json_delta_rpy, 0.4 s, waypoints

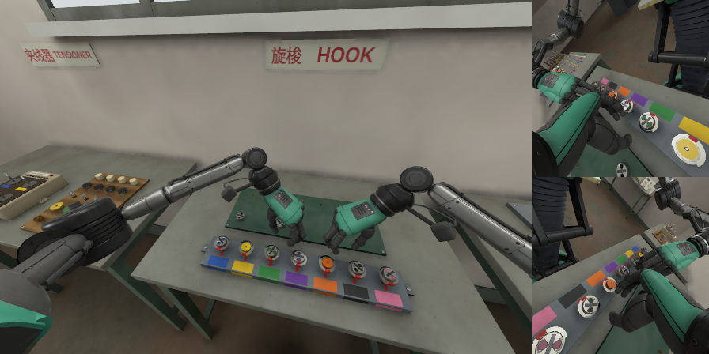R 419 -114 90, -1 0 -100, -30 95 0, 36, tips 16 22 125, 24 72 125, 6 73 125, -10 41 66, -21 39 60. L 421 44 92, 1 0 -100, 44 90 0, 36, tips 15 -22 125, 24 -72 125, 7 -72 126, -10 -41 66, -21 -40 59. Base. Camera 126 20 524, 76 18 -62, 21 -98 -2

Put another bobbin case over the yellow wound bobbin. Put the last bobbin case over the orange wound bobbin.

{"right": {"position": {"x": 69.6, "y": 137.2, "z": -21.3}, "rotation": {"roll": 0.4, "pitch": -0.3, "yaw": 8.2}, "thumb": {"thumb_x": -1.0, "thumb_y": 0.0, "thumb_z": 0.0}, "index": {"index_x": 0.0, "index_y": 0.9, "index_z": 0.0}, "ring": {"ring_x": 0.0, "ring_y": 0.1, "ring_z": 0.1}, "little": {"little_x": 0.2, "little_y": 0.0, "little_z": 0.0}}, "left": {"position": {"x": 72.1, "y": 124.5, "z": -20.3}, "rotation": {"roll": 0.2, "pitch": 0.5, "yaw": -24.2}, "thumb": {"thumb_x": -0.3, "thumb_y": 0.3, "thumb_z": 0.0}, "middle": {"middle_x": 0.0, "middle_y": 0.1, "middle_z": 0.0}, "little": {"little_x": 0.3, "little_y": 0.0, "little_z": 0.1}}, "base": {"forward": 0.1, "left": -0.1, "turn_left": 0.0}}
